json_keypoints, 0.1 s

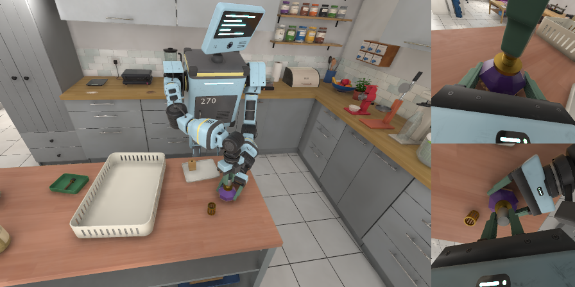R 606 -66 107, 0 0 -100, -39 92 0, 25. L 611 -70 26, 64 -67 -37, -72 -69 0, 80. Base. Camera 1198 -322 744, -79 24 -57, 25 97 6
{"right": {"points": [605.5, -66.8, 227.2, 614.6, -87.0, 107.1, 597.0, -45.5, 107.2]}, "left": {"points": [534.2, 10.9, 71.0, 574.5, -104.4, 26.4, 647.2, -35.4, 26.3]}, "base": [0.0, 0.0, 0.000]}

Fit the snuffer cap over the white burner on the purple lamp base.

{"right": {"points": [605.5, -66.9, 227.0, 609.8, -75.7, 107.0, 601.8, -57.1, 107.1]}, "left": {"points": [534.2, 10.7, 71.3, 578.2, -101.0, 26.4, 643.5, -38.9, 26.4]}, "base": [0.2, 0.0, 0.000]}
